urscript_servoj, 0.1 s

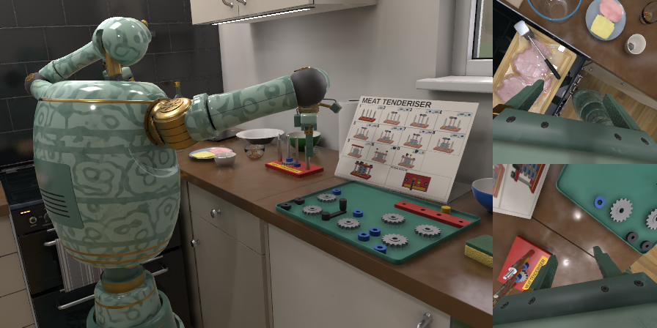R joints 121 56 -113 95 -110 103 -117, 505 -341 122, 0 0 -100, -86 -50 0, 67. L joints 163 77 -113 131 159 -128 99, 336 330 284, 29 0 -96, 0 -100 0, 110. Torso joints 320. Base. Camera -594 -989 446, 74 61 -27, 62 -78 -6
servoj([2.1114, 0.9738, -1.9742, 1.6499, -1.9181, 1.8050, -2.0409]) # right
rq_move(101) # right
servoj([2.8522, 1.3516, -1.9718, 2.2831, 2.7812, -2.2254, 1.7325]) # left
rq_move(0) # left
set_torso([0.320])
set_base([0.000, 0.000, 0.0000])

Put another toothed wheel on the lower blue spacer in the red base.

servoj([2.1171, 1.1272, -2.0146, 1.7583, -1.9650, 1.7768, -2.1184]) # right
servoj([2.8530, 1.3509, -1.9719, 2.2839, 2.7814, -2.2261, 1.7341]) # left
